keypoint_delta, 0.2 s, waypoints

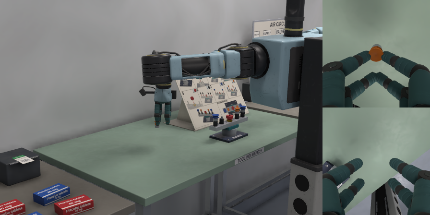R 469 452 1982, 0 100 0, 100 0 3, 40, tips 19 -28 131, 19 28 131, -19 28 131, -19 -28 131. L 8 490 1694, -1 100 0, 12 0 99, 12, tips 19 14 129, 19 -15 130, -19 -5 126, -19 5 127. Base. Camera 602, 0 25 97, 100 0 0

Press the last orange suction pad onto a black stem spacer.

R500501500497500501506499501t500500500i500500500m500500500r500501500 L569484532499501489503501512t500474486i500541470m500529477r500471477 B500500500
